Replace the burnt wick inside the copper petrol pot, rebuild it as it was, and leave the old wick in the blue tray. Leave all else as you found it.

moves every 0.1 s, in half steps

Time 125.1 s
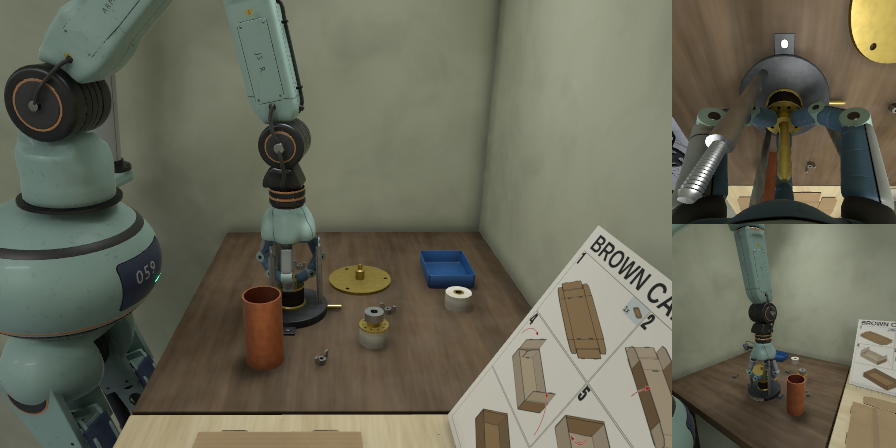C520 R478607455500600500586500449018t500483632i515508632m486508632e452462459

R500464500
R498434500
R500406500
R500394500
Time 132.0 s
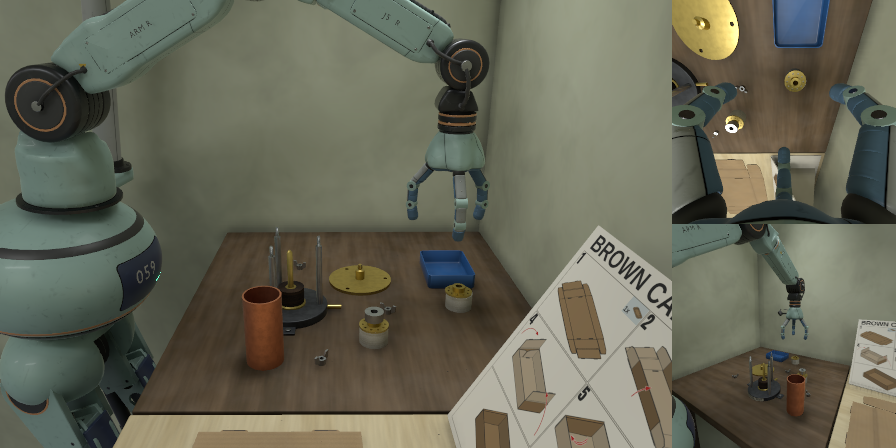C520 R544577458501600500586500449110t500435647i554531647m447531647e467480463

R402464494t500506500i490494500m511494500
R386484493t500507500i490494500m510494500
R378496492t500508500i490494500m510494500
R378500492t500508500i490494500m510494500
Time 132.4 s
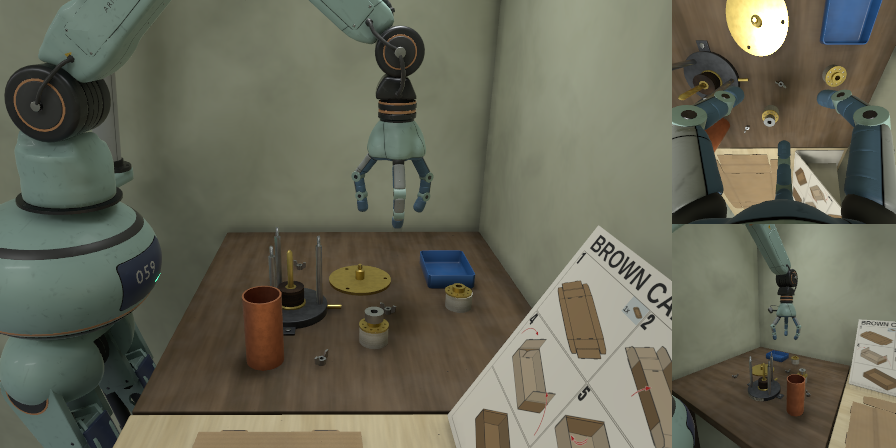C520 R519574457501600500586499449085t500444647i542524647m459524647e451461462

R380500494t500509500i496498500m504497500
R380500494t500509500i496498500m504497500
R378502494t500509500i497498500m502499500
R382504493t500504500i492496499m508496499
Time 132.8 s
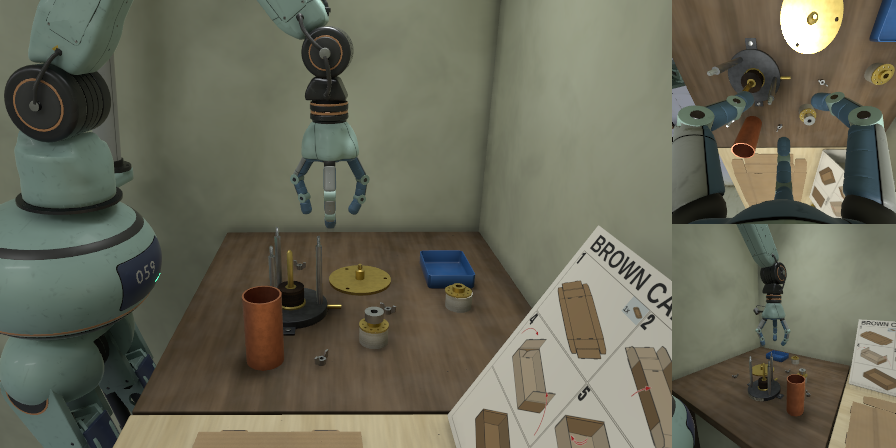C520 R496574456501600500586499449072t500453647i537522647m463521647e435449462

R396514494t500518496i475485492m525486492
R422534496t500507498i492495498m508495498
R456564498t500501500i507504501m493504501
R486596499t500494502
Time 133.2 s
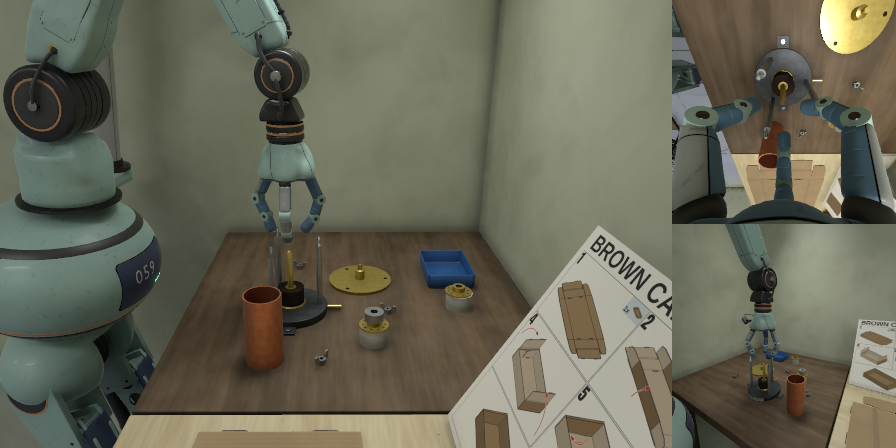C520 R478584455500600500586500449054t500462646i529517645m471517645e431446461

R498612500
R500608500
R500588500
R500558500
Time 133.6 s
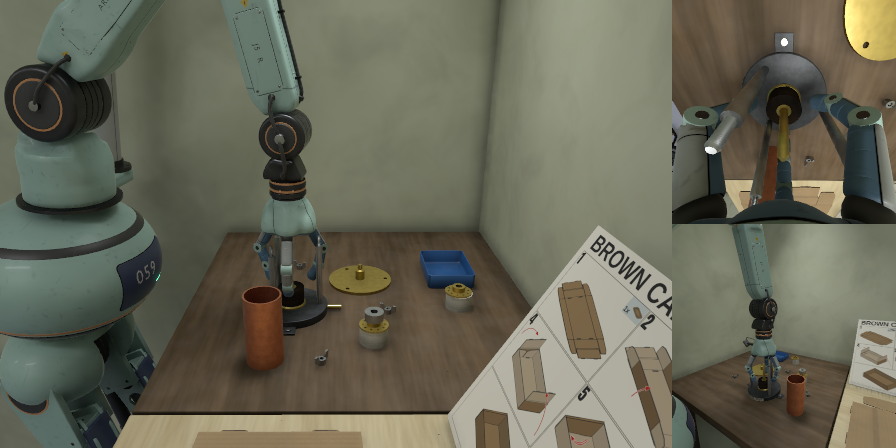C520 R478606455499600500586501449065t500459647i535520646m465520646e449460459

R500530500
hold
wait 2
R500500500
Rt500505500i496498500m504498500
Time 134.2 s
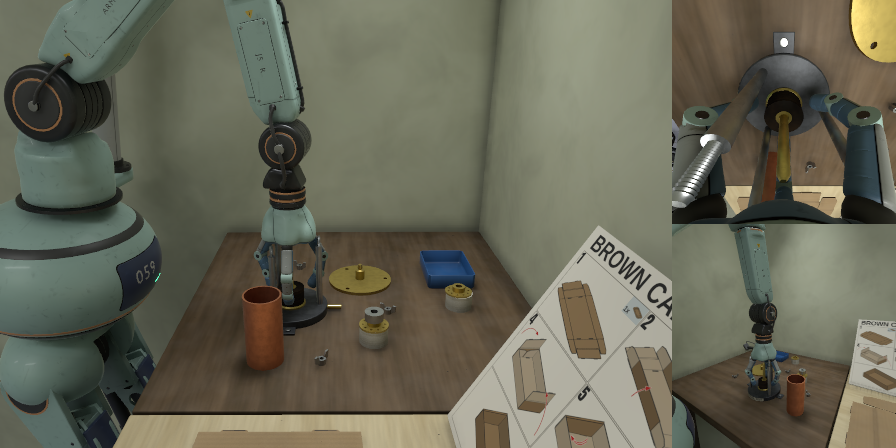C520 R478608455500600500586500449066t500459647i536520646m465520646e452462459

hold
Rt500505500
Rt500505500i496498500m503498500
Rt500505500i496498500m503498500
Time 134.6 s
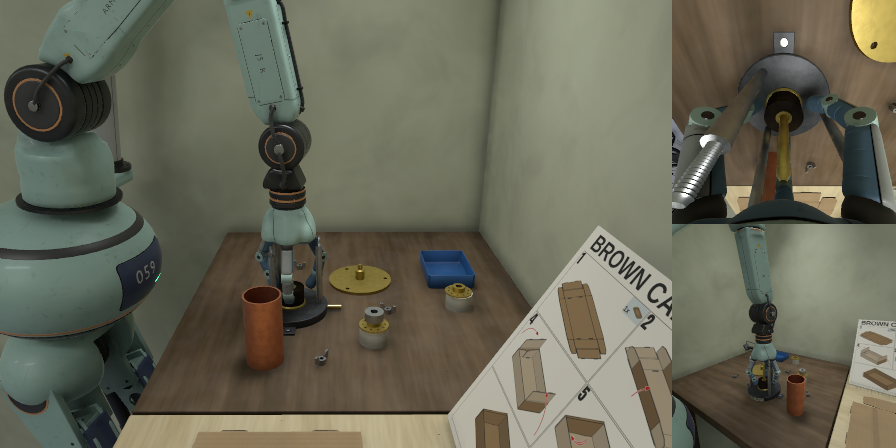C520 R478608455500600500586500449056t500465647i532518646m469518646e452462459

Rt500505500m503498500
Rt500505500i497498500m503498500
Rt500505500i497498500m503498500
Rt500499500i497498501m503498501
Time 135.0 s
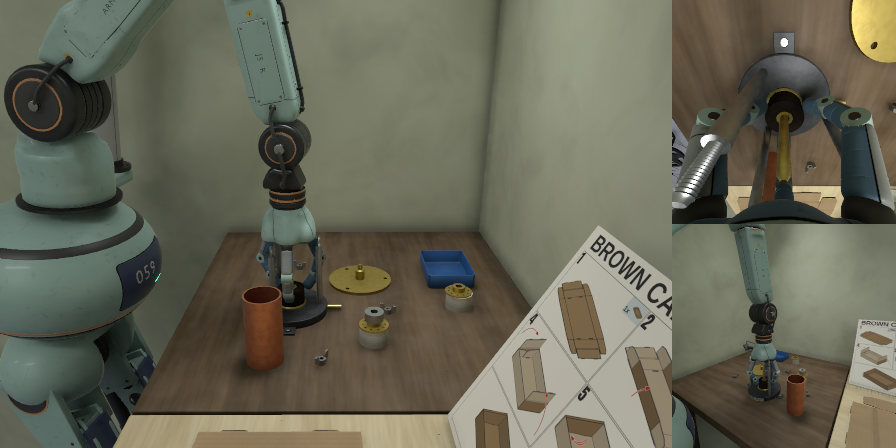C520 R478608455500600500586500449047t500470647i528516646m472516646e452462459

R500500500t500499500i497498501m503498501
Ri501500500m504498500
Rm505497500
Rt500502499i497498499m502499499
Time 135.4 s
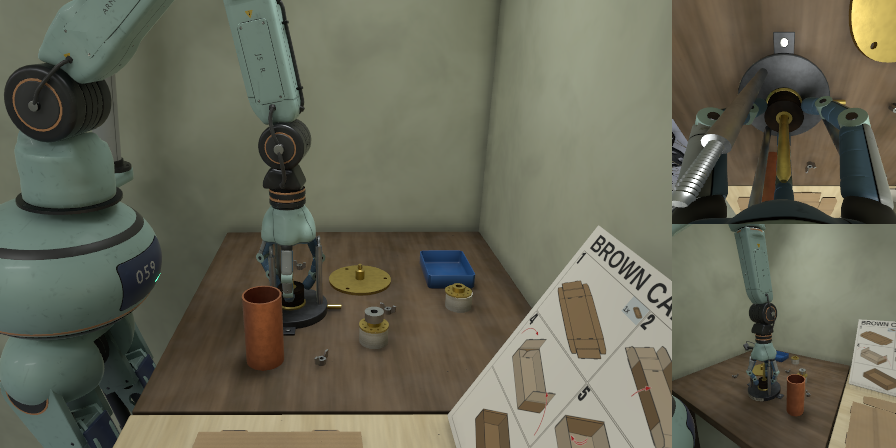C520 R478608455500600500586500449044t500469647i527516647m475514647e452462459

Rt500506498i492496498m505497498
Rt500509497i488493496m509495496
Rt500509497i487493496m512494495
R500492500i488493496
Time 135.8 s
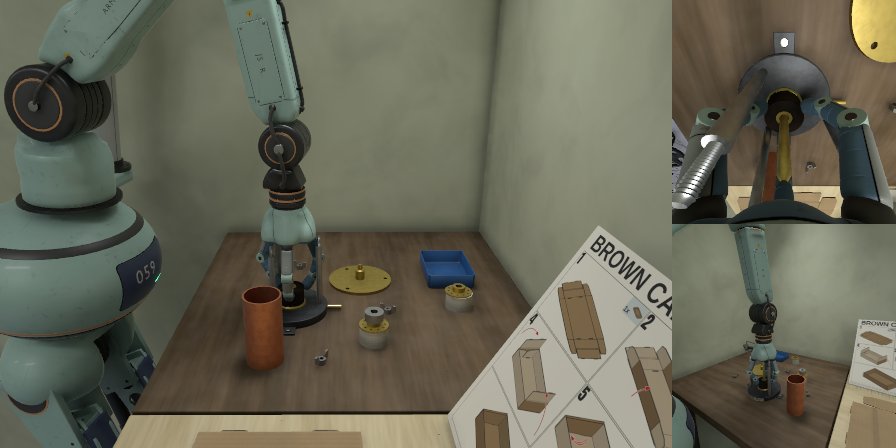C520 R478608455500600500586500449041t500471646i526515646m476513646e452462459

R500478500m511494496
R500452500
R500422500
R500400500
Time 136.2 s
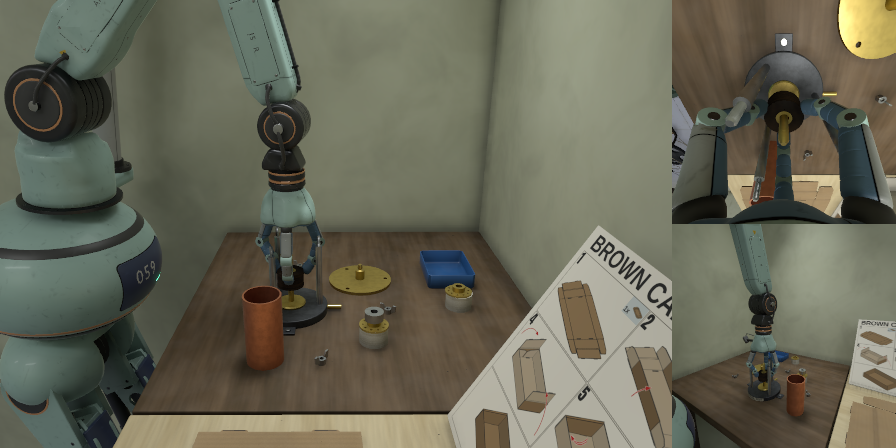C520 R478598455500600500586500449041t500471646i525515646m477513646e444455460

R500390500
R510400505
R531418515500502500500
R562446529500506500500
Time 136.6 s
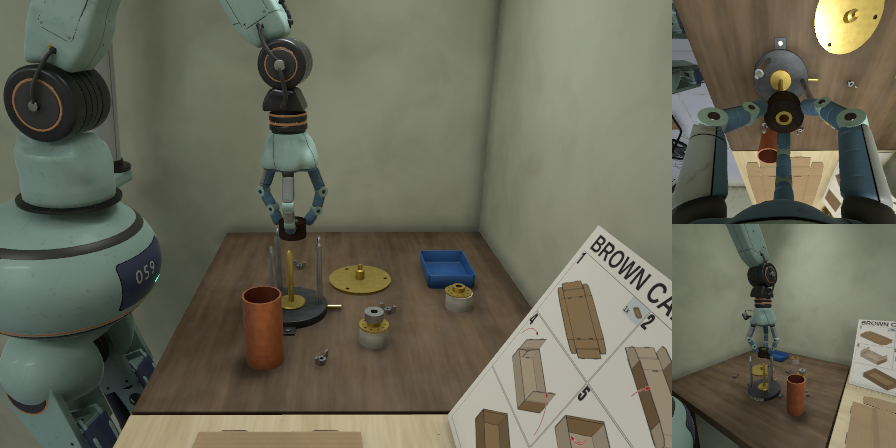C520 R480578456500600500586500449041t500471646i525515646m477513646e428445462

R593474544500510500500
R608492551500514498500
R612500553502518496500
R610502553502522494500
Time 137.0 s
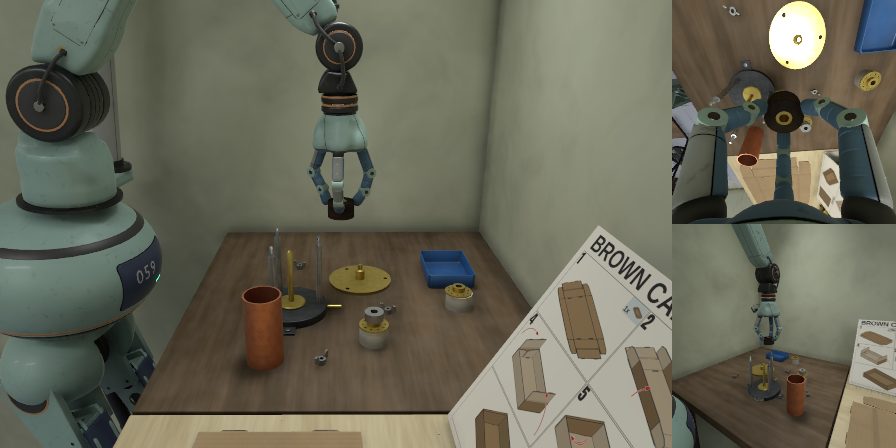C520 R500572465501600500581499442041t500471646i525515646m477513646e438451466

R612506553503528492500i489492495m511495496
R612512553503530492500
R612522555503530492500
R606534551502528494500
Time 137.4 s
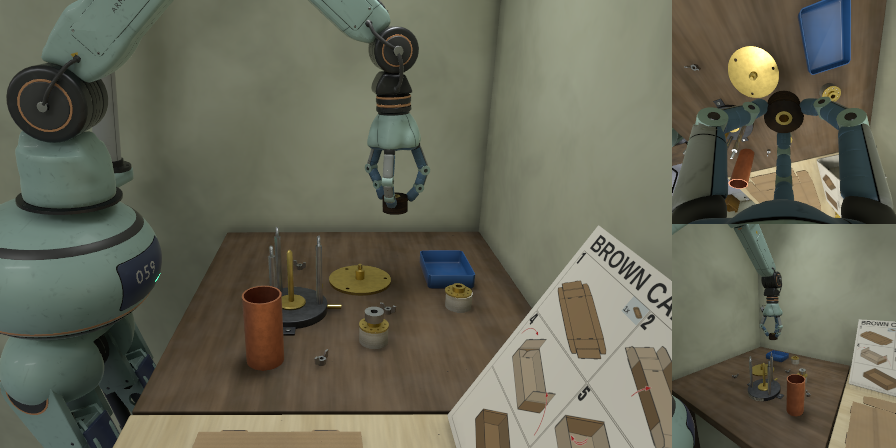C520 R528574478505600501565497424041t500471646i525515646m477513646e453463472

R604548551502524494500
R591568543502520494500
R572590534502516496500
R548594522502512498500
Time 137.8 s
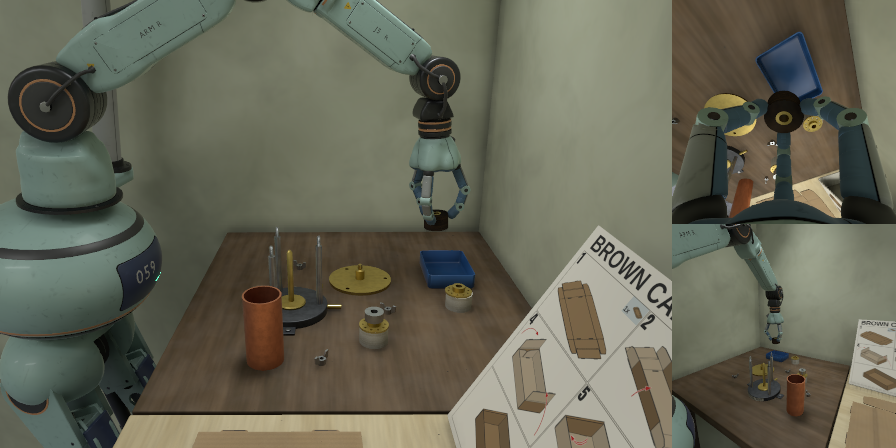C520 R548589488507600501552497415041t500471646i525514646m477513646e468483477

R525580510502506498500
R508550503
R500522500500502498500
hold
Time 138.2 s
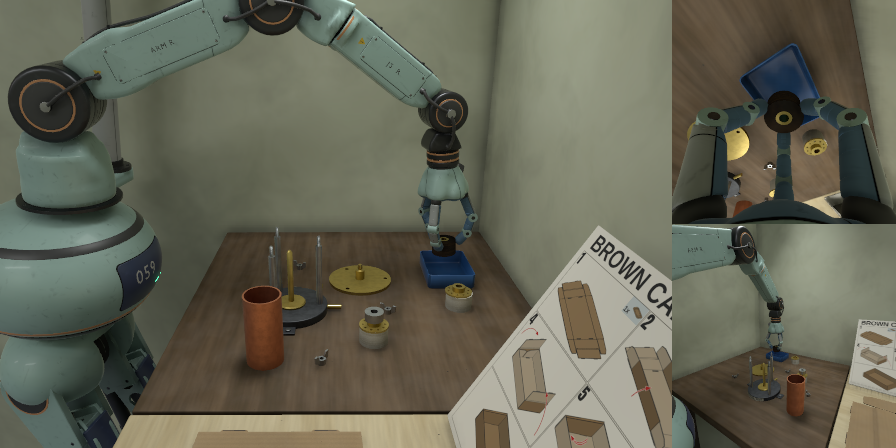C520 R551600489508600501549497413041t500471646i525514646m477513646e473492478

R500502500500500498500
hold
hold
hold
hold
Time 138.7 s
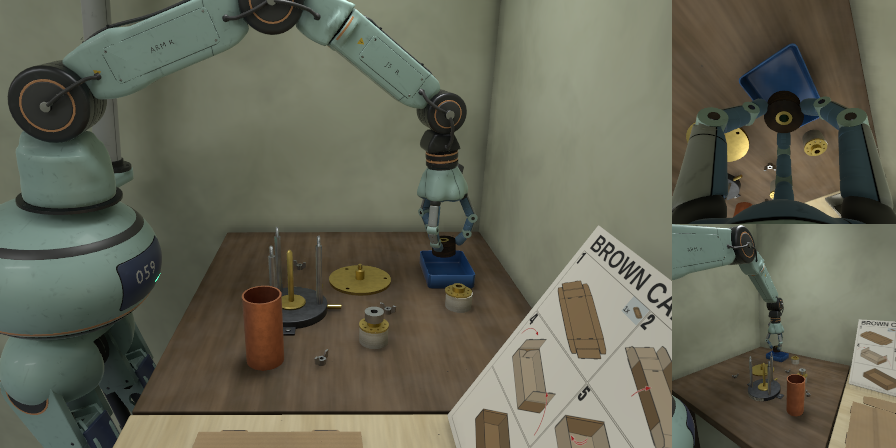C520 R551600489509600501549497413041t500471646i525514646m477513646e472492478

R502520500
R502538498
R502544498
R502536500m510494497
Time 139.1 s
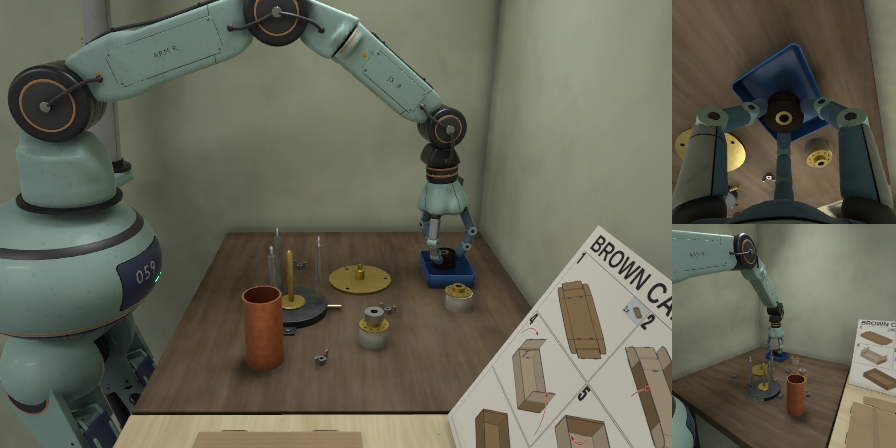C520 R551607489508600501549497413041t500471646i525514646m477513646e474496478

R500528500
R500518500
R500510500
R500502500
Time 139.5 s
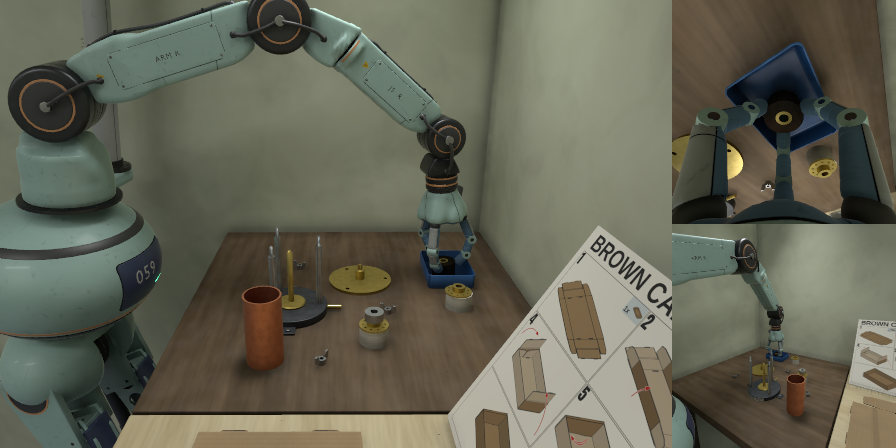C520 R552611489509600501549497413041t500471646i525514646m476513647e475500478

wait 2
Rt500507498i491494497m508496497
Rt500502499i497498499m503499499
Rt500499500i501501500m499501500
Rt500497500i503502500m497502500
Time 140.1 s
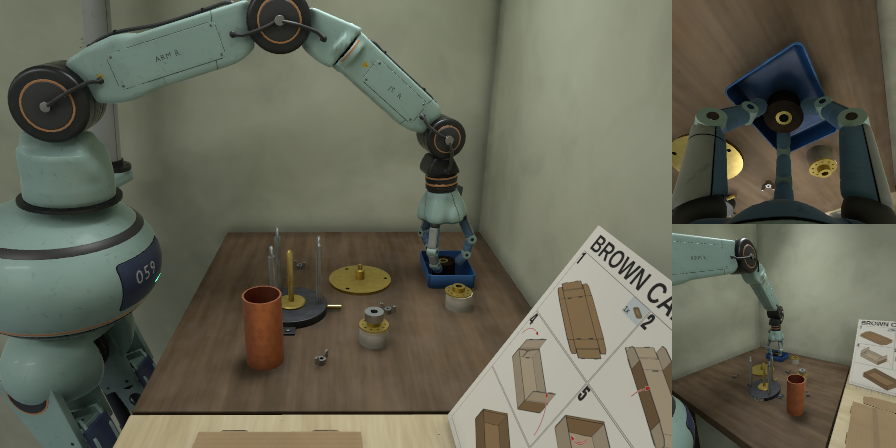C520 R551611489509600501549497413044t500469646i527515647m475514647e475499478

Rt500496500i503502500m497502500
Rt500497500
Rt500499500m497501500
Rm497502500
R500496500
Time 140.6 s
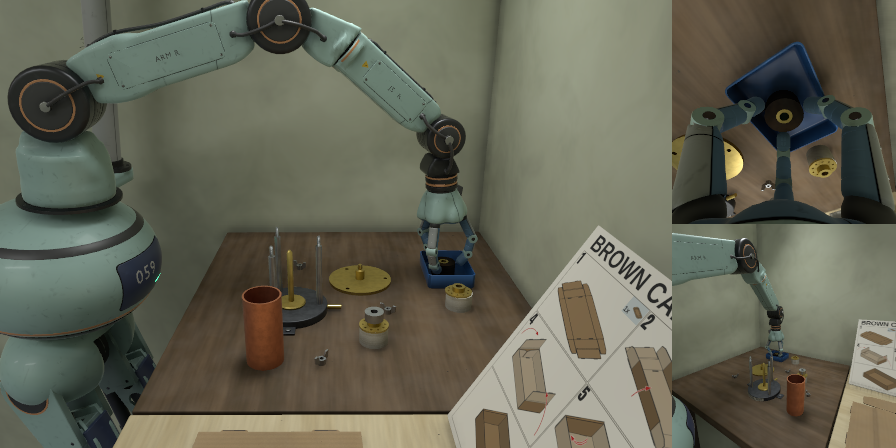C520 R551611489509600501549497413051t500466646i529517647m471516647e475499478

R500476500
R500454494500502500500
R503448468502512502500
R505456436502528506500
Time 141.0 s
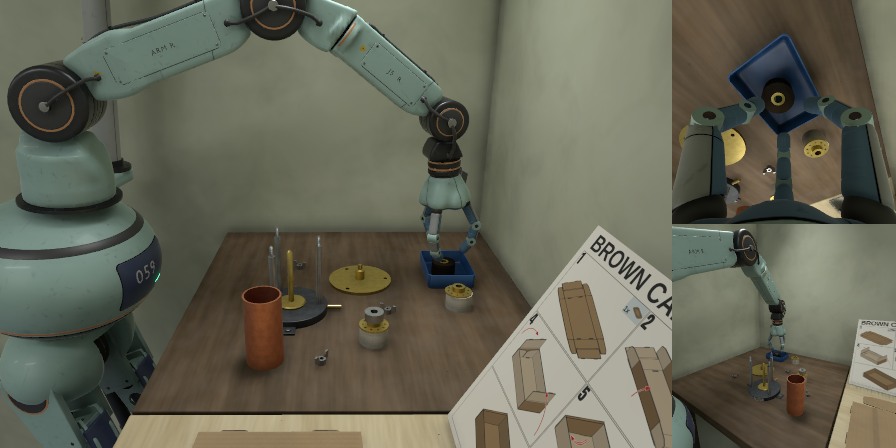C520 R552602484508600501543498410052t500466646i529517647m470517647e474494476

R506476398501550510500
R508498378501564512500
R507514394499554510500
R506520426500536506500
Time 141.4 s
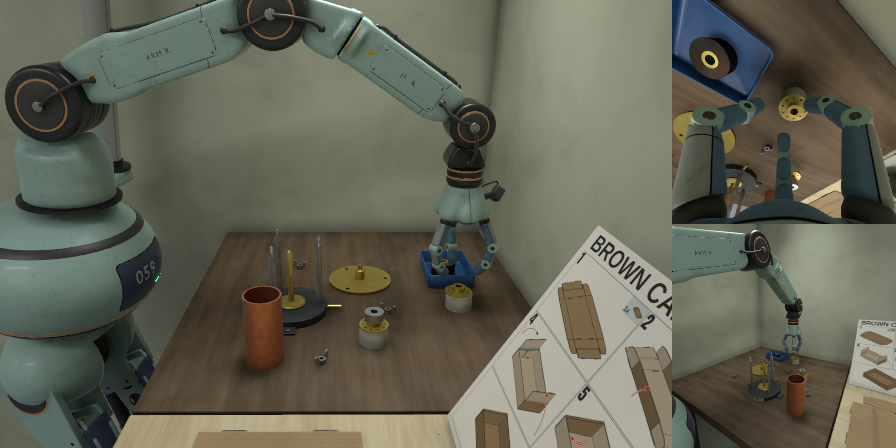C520 R553602461501600500505500400052t500466646i529517647m470517647e475498465

R503514464500518502500
hold
R500500500498500500500
hold
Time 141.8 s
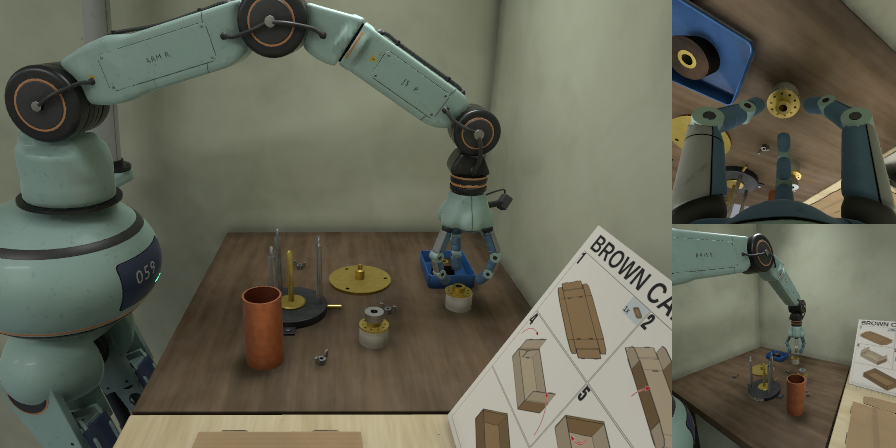C520 R553603458500600500499500400052t500466646i529517647m470517647e476500462

hold
hold
hold
R500524502t500497500i502501500m498502500
R500546502
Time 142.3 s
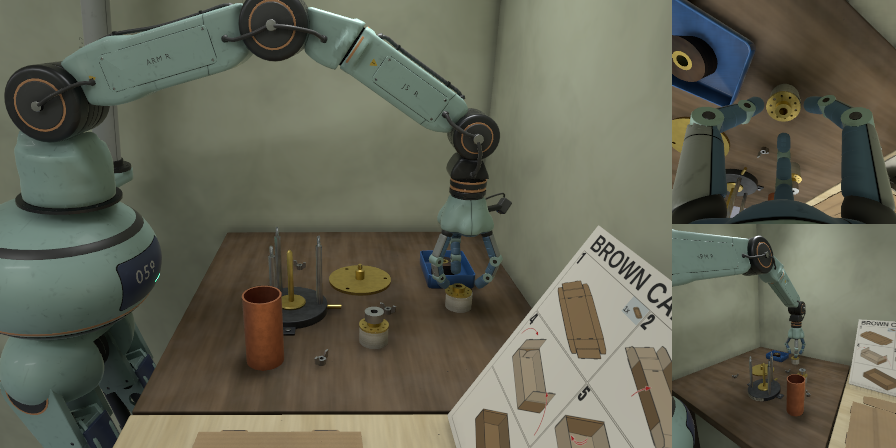C520 R553607458500600500500500400054t500465646i530517647m469518647e477501463

R500546502i502501500
R500532500
R500516500
R500504500
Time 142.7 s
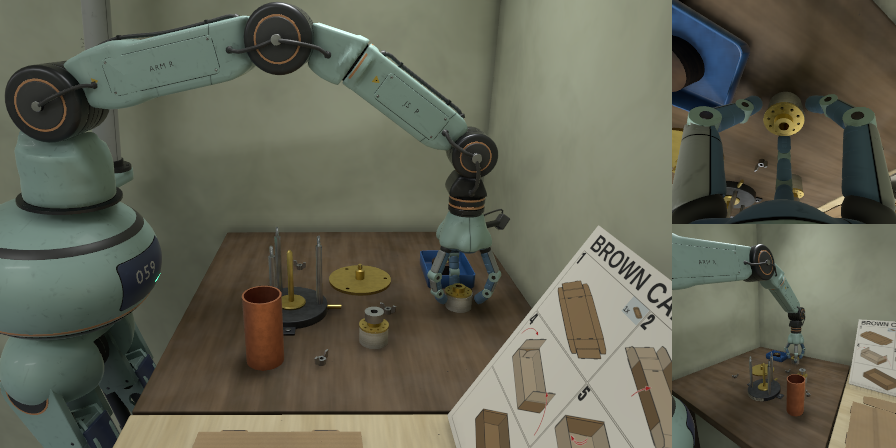C520 R553613458500600500500500400057t500464646i531518647m468519647e478506463

hold
hold
Rt500504500i496497500m505497500
hold
Rt500505500i496498500m505497500
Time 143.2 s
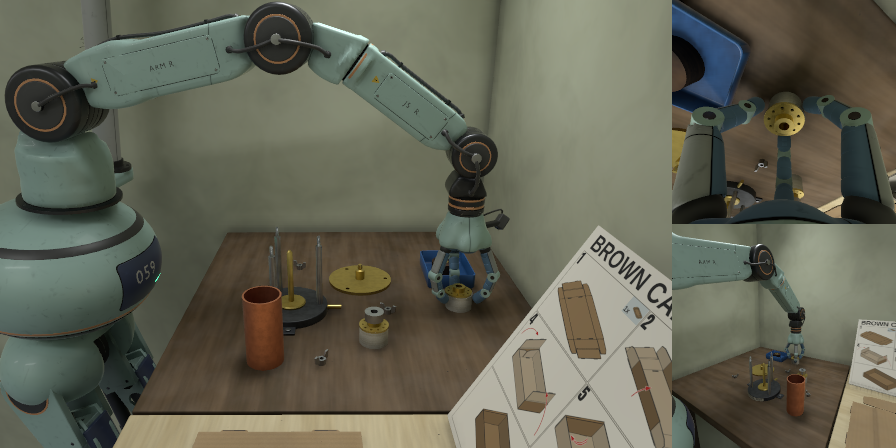C520 R553613458500600500500500400051t500466646i529516647m471517647e478506463

Rt500504500i496498500m505497500
Rt500504500i496498500m505497500
Rt500504500i495498500m505497500
Rt500501500i498499499m502499499
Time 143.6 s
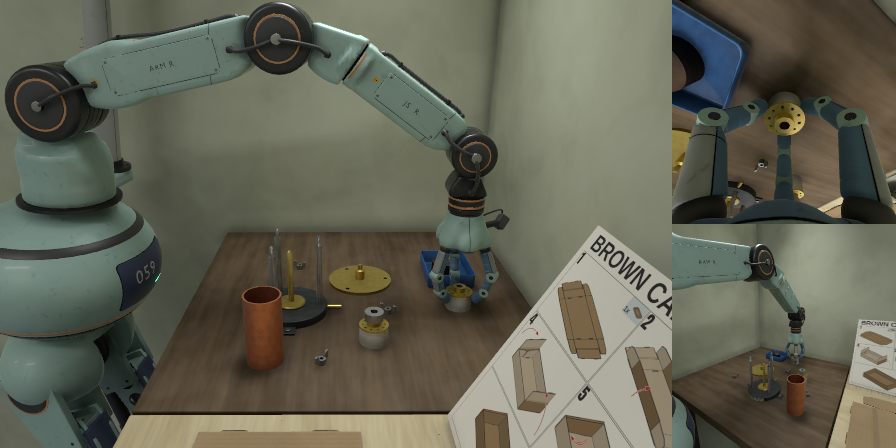C520 R553613458500600500500500400043t500471647i526515647m475514648e478506463

Rt500504499i494497498m507496497
Rt500507497i489494495m512494495
Rt500509497i487493495m513493495
R500498500
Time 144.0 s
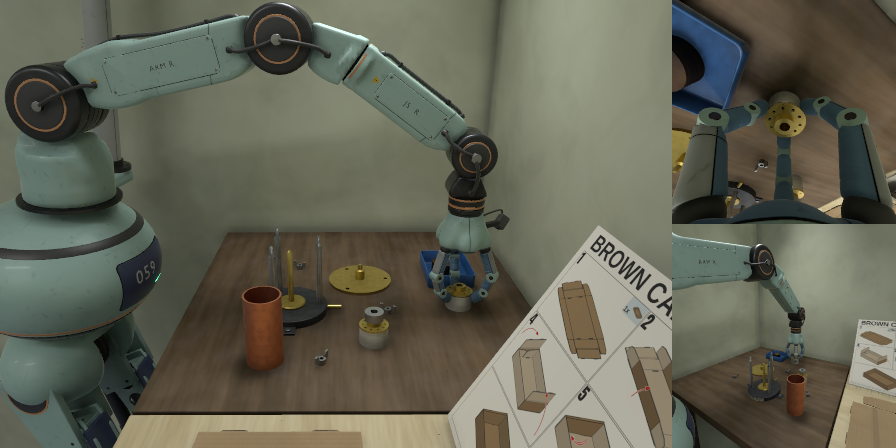C520 R553613458500600500500500400040t500472646i525514646m476513646e478506463

R500490500
R500478500
R500460500
R498442500
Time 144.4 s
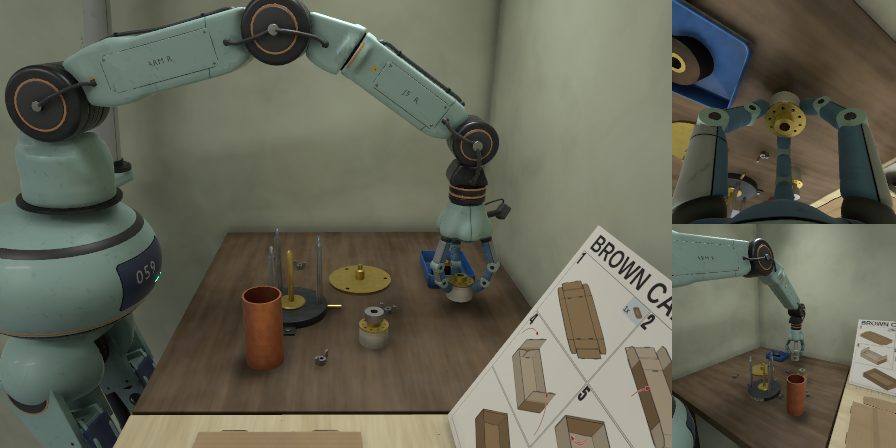C520 R553606458500600500500500400040t500472646i525514646m476513646e477503463

R494422500
R488408499
R480406498
R470408498
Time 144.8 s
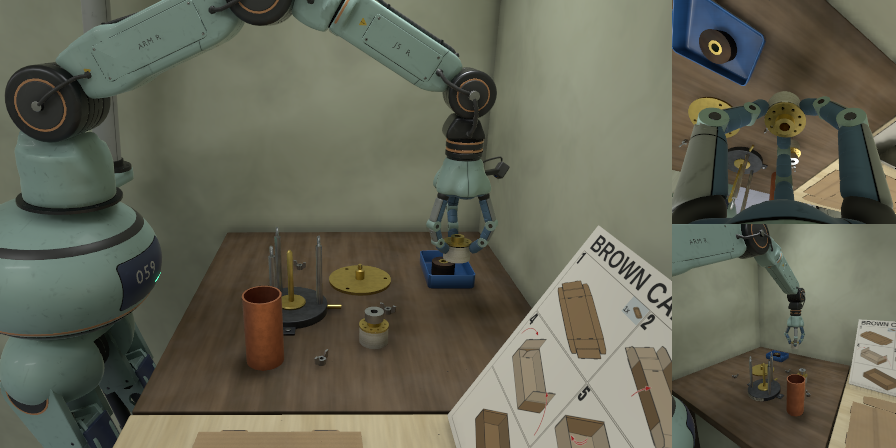C520 R549587458500600500500500400040t500472646i525514646m476513646e472489463

R454416498
R440430497
R426450496
R414470495
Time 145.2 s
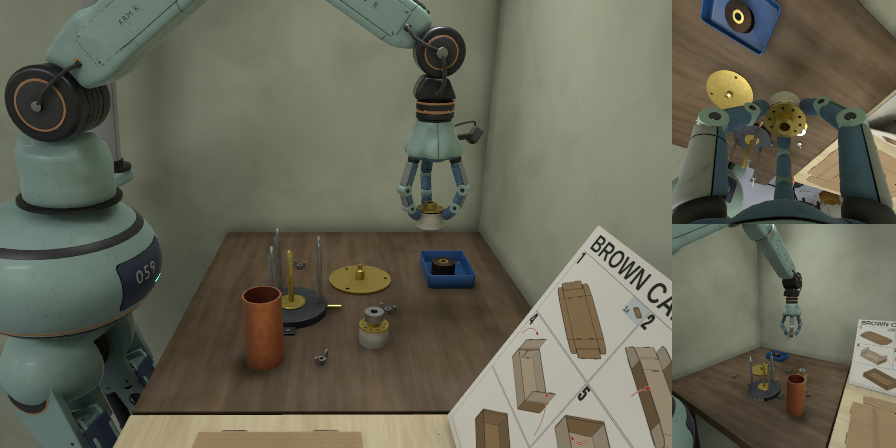C520 R538574458501600500500500400040t500472646i525514646m476513646e460471463

R406486494
R404496494
R402500494
R400500494
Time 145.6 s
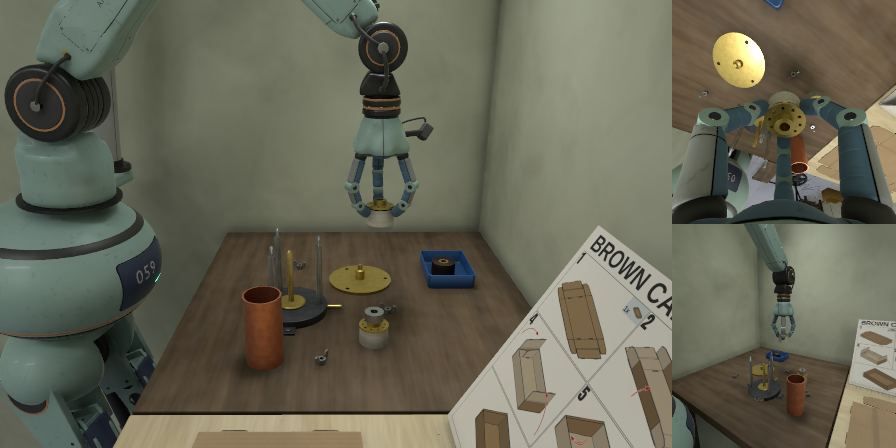C520 R514572457501600500500500400040t500472646i525514646m476513646e447457462

R400500494t500508497m513495495
R402498494
R402500494
R404502494
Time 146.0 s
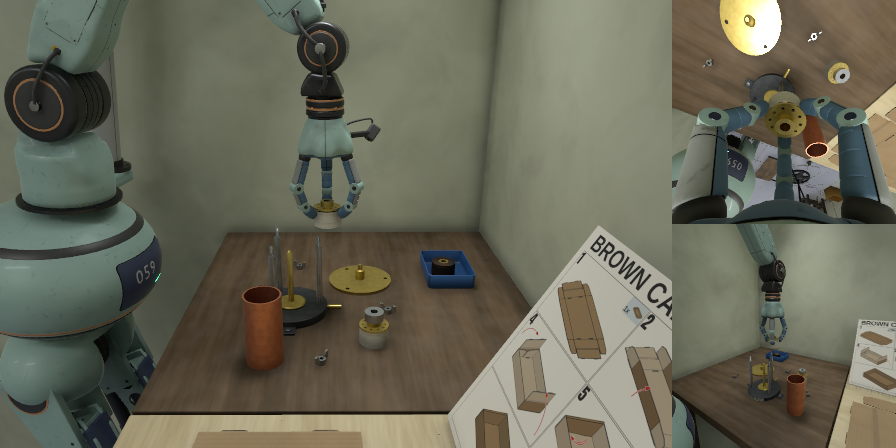C520 R492572456501600500500500400040t500472646i525514646m477514646e433448462

R416510495i487495495m512494495
R432520497
R456530498
R480530498
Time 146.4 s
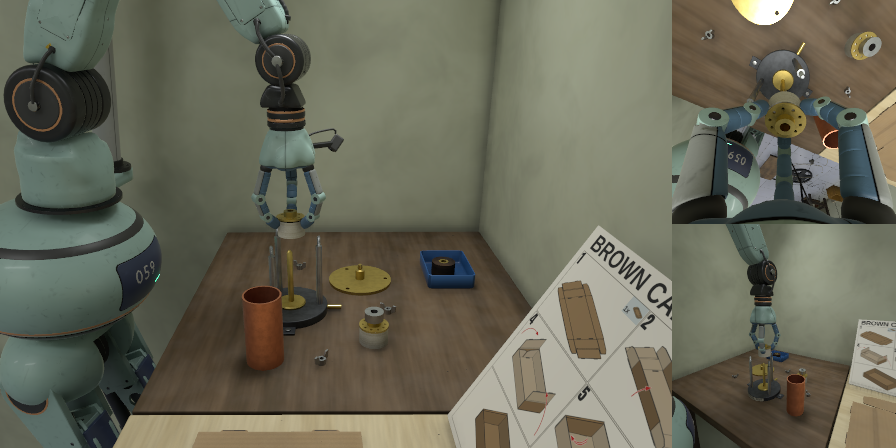C520 R479577455500600500500500400040t500472646i525514646m477514646e427444462

R494518500
R498506500
hold
hold
hold
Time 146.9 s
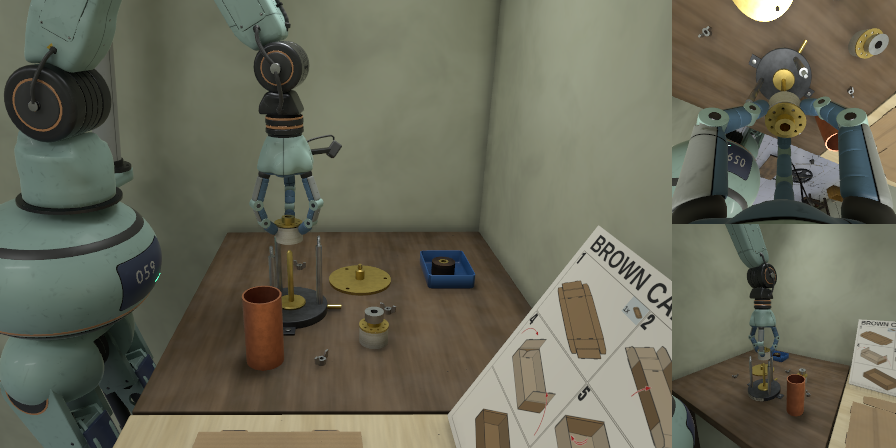C520 R478579455500600500500500400040t500472646i525514646m477514646e428445462

R500516502
R498532502
R498538502
R500538500
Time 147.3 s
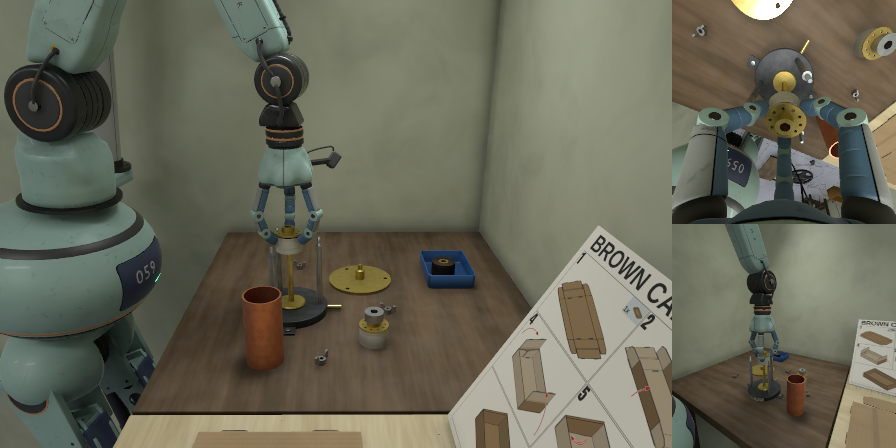C520 R478584456500600500500500400040t500472646i525514646m477514646e433448461

R500540500
R500540500
R500544500
R500552500
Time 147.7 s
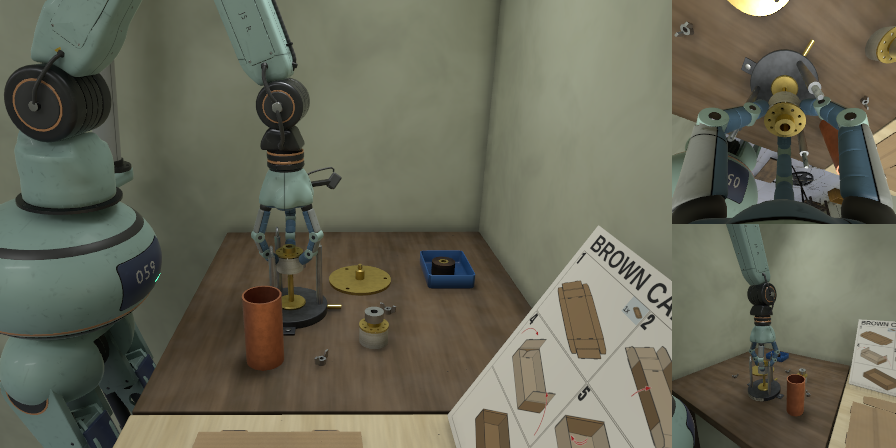C520 R478594456500600500500500400040t500472646i525514646m477514646e441453460

R500562500
R500568500
R500552500
R500530500
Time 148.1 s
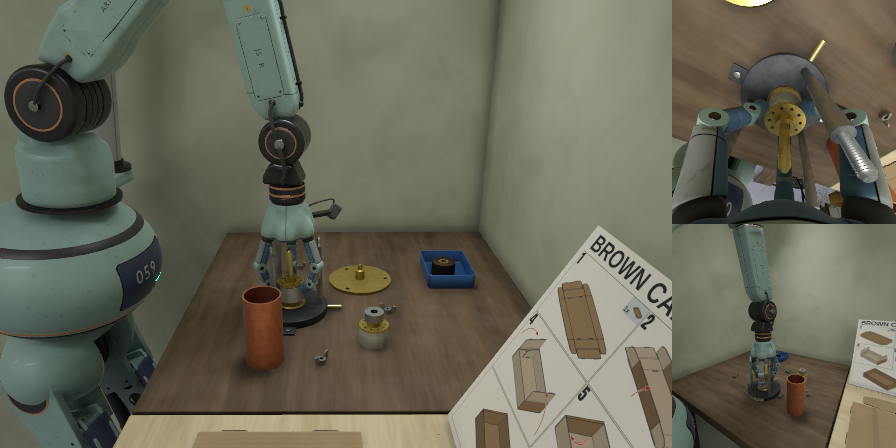C520 R478607456500600500500500400040t500472646i525514646m477514646e451462459

R498512500
hold
hold
Rt500506498i490496497m509496497
Rt500502499i497499499m503498499
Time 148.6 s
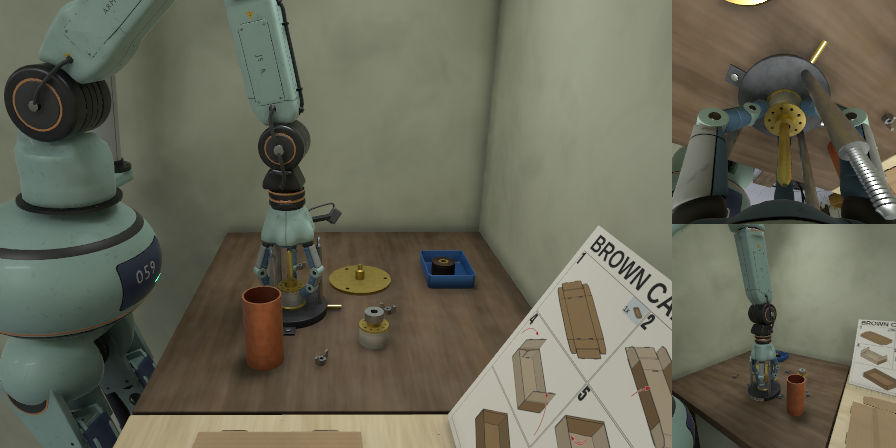C520 R478608456500600500500500400040t500472646i525514646m477514646e453463459

Rt500499500i501501500m499500500
Rt500497500i503502500m497502500
Rt500495500i504502500m496503500
Rt500494500i505503500m494504500
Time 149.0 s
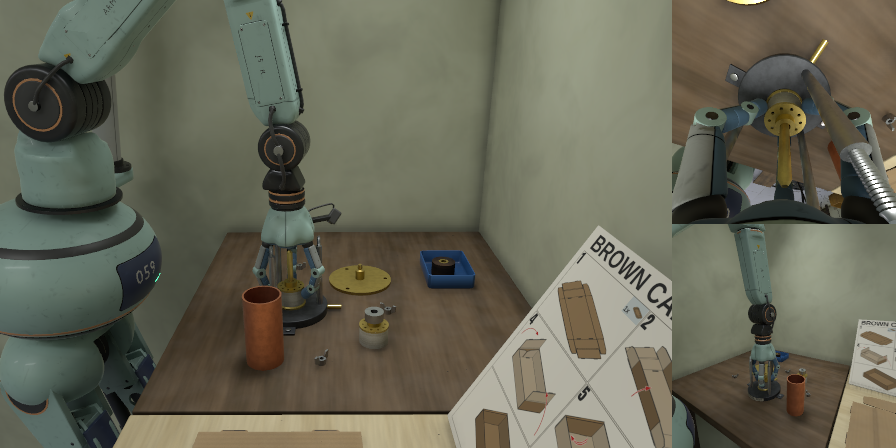C520 R478609456500600500500500400046t500469646i528516646m474516646e453463459

Ri503502500m495502500
Rt500498500
R500498500t500499501
R500484500
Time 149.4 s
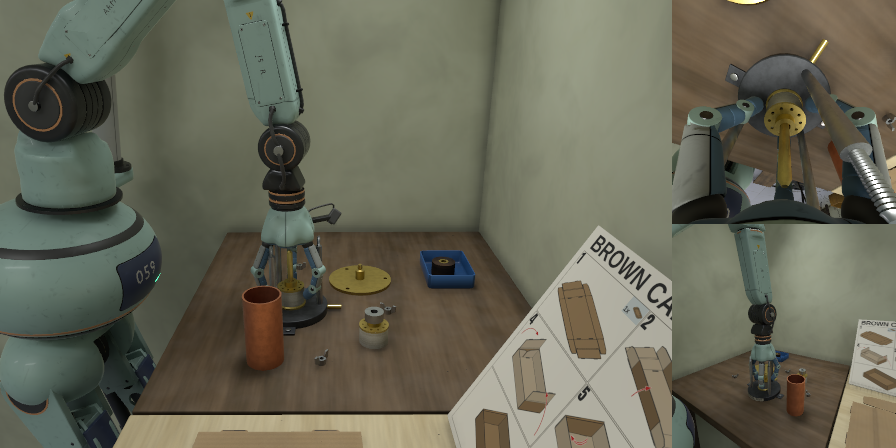C520 R478609456500600500500500400055t500465646i531518646m469518646e453463459

R500462500
R500432500
R500408500
R500392500
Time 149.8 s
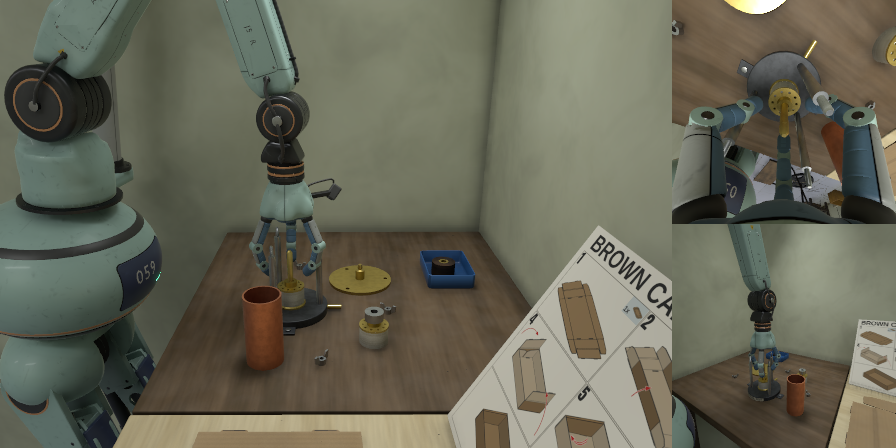C520 R478595456500600500500500400055t500464647i531518646m469518646e441453460

R504394498
R525414484
R551436466
R581466444
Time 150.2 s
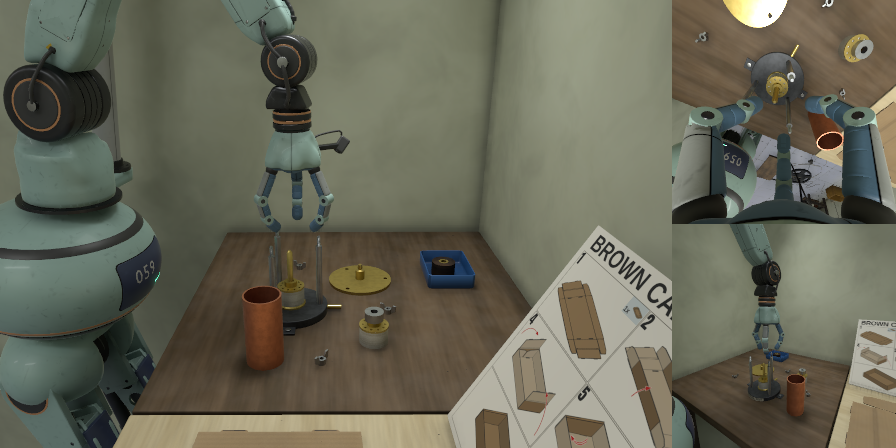C520 R482576453500600500500500400055t500464647i531518646m469518646e429445461

R604492430
R610518425
R604542428
R579580446
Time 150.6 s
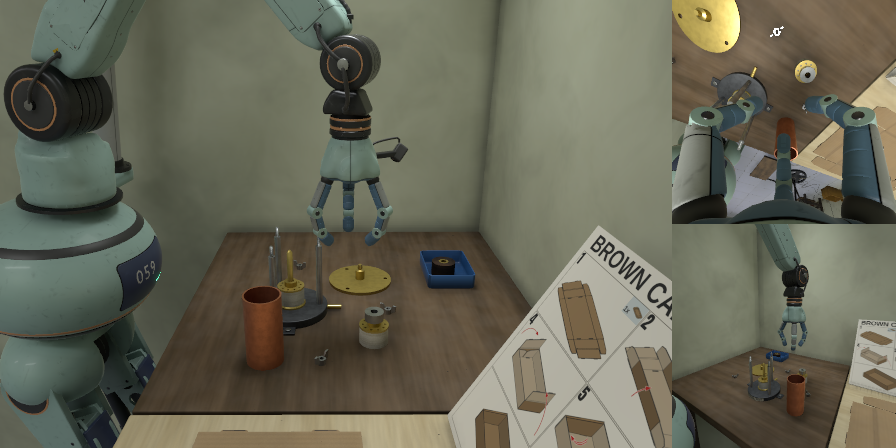C520 R506578436499600501500501400055t500464647i531518646m469518646e444456453

R553608464
R528604480
R511576493
R502544500
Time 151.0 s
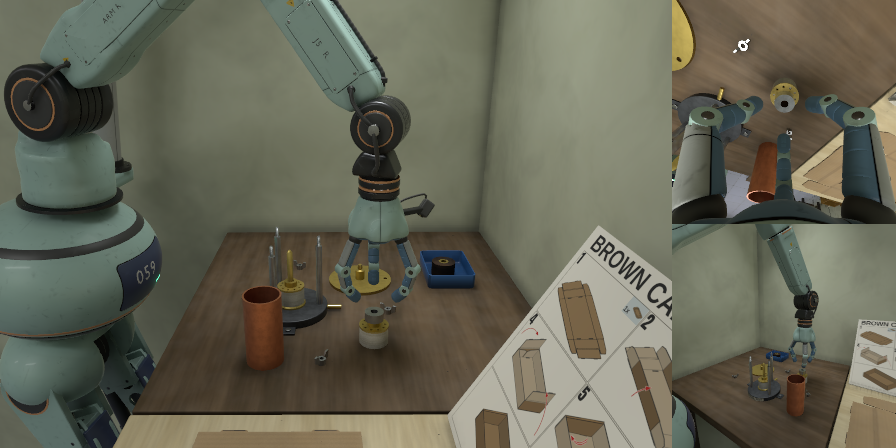C520 R513598431499600500500500400055t500464647i531518646m469518646e458471448

hold
hold
hold
hold
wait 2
